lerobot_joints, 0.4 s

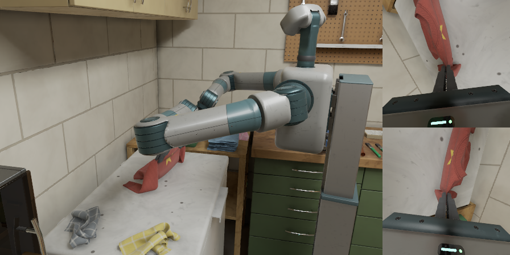R joints 84 28 -96 124 -130 90 2, 587 -73 130, 50 0 -87, 86 11 50, 4. L joints 79 41 -90 129 -131 88 -8, 587 164 131, 49 0 -87, -87 10 -49, 4. Torso joints 768. Base. Camera -35 1243 665, 38 -87 -30, -91 -40 1
{"right_j1.pos": 83.8, "right_j2.pos": 27.8, "right_j3.pos": -96.1, "right_j4.pos": 124.1, "right_j5.pos": -129.6, "right_j6.pos": 89.6, "right_j7.pos": 2.1, "right_grip.pos": 3, "left_j1.pos": 78.8, "left_j2.pos": 41.3, "left_j3.pos": -89.8, "left_j4.pos": 128.7, "left_j5.pos": -130.9, "left_j6.pos": 88.4, "left_j7.pos": -8.1, "left_grip.pos": 3, "t1.pos": 768.0, "forward.pos": 0.0, "left.pos": 0.0, "turn_left.pos": 0.0}

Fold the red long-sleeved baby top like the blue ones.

{"right_j1.pos": 78.3, "right_j2.pos": 27.1, "right_j3.pos": -99.8, "right_j4.pos": 130.3, "right_j5.pos": -139.6, "right_j6.pos": 93.9, "right_j7.pos": 11.2, "right_grip.pos": 1, "left_j1.pos": 72.3, "left_j2.pos": 41.9, "left_j3.pos": -93.1, "left_j4.pos": 135.5, "left_j5.pos": -142.6, "left_j6.pos": 91.3, "left_j7.pos": 0.5, "left_grip.pos": 2, "t1.pos": 767.8, "forward.pos": 0.0, "left.pos": -0.1, "turn_left.pos": 0.0}
